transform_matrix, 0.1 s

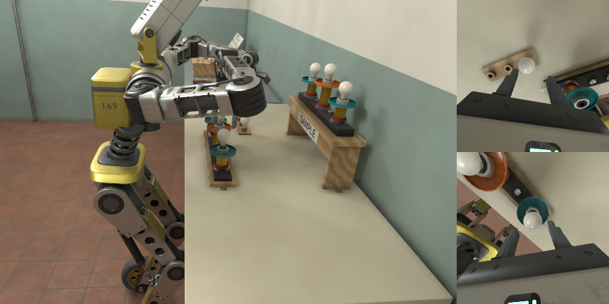R 295 -68 203, 0 -1 -100, 87 -49 1, 59. L 438 323 136, 0 0 -100, -58 -81 0, 58. Base. Camera 153 -1155 618, 13 89 -43, 99 -12 7
right matrix: 0.492 0.870 0.003 0.295 0.870 -0.492 -0.007 -0.068 -0.005 0.006 -1.000 0.203; gripper: 0.059
left matrix: 0.814 -0.580 -0.001 0.438 -0.580 -0.814 -0.004 0.323 0.001 0.003 -1.000 0.136; gripper: 0.058
base: 0.000 0.000 0.000

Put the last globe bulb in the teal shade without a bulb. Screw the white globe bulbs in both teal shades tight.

right matrix: 0.498 0.867 0.001 0.296 0.867 -0.498 -0.007 -0.068 -0.005 0.004 -1.000 0.203
left matrix: 0.862 -0.507 -0.001 0.443 -0.507 -0.862 -0.004 0.338 0.001 0.003 -1.000 0.111
